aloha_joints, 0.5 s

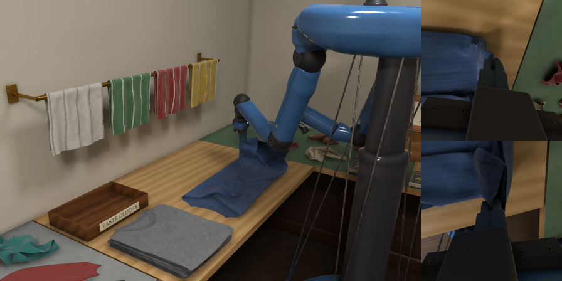R joints -50 11 104 -12 -112 10, 385 75 124, 18 -8 -98, 56 -81 17, 4. L joints 5 14 98 14 -96 35, 573 199 123, 28 -22 -94, 53 -77 34, 4. Torso joints 726. Base. Camera -1087 1078 769, 87 -37 -33, -38 -92 2
[0.080, 0.241, 1.717, 0.245, -1.682, 0.604, 0.04, -0.867, 0.189, 1.822, -0.207, -1.952, 0.169, 0.05, 0.726, 0.000, 0.000, 0.000]

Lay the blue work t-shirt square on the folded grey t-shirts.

[0.082, 0.239, 1.719, 0.248, -1.681, 0.603, 0.00, -0.870, 0.190, 1.821, -0.209, -1.952, 0.170, 0.06, 0.726, -0.036, 0.051, 0.001]
